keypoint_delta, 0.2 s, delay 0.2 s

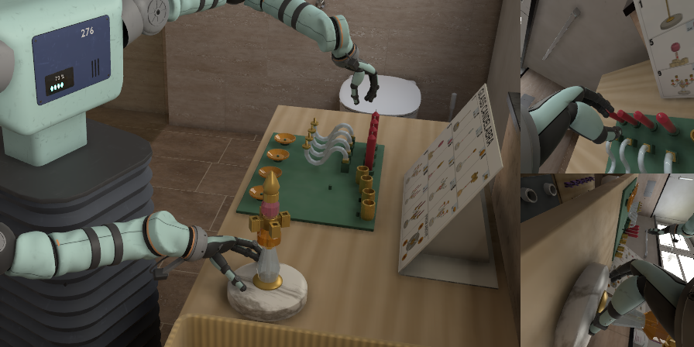R 1 782 1038, 74 59 -32, 45 -8 89, 79, tips 3 -6 103, 13 87 104, 3 85 105. L 268 633 1559, 3 100 -3, -82 1 -57, 26, tips 12 -20 104, 20 -59 105, 6 -59 105. Base. Camera 818, 1 48 88, 100 -2 0

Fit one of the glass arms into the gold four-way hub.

R501506499501501504497502496t510500501i505498501m500500500 L494519538508500489494500516t500500500i500500500m500500500 B500500500
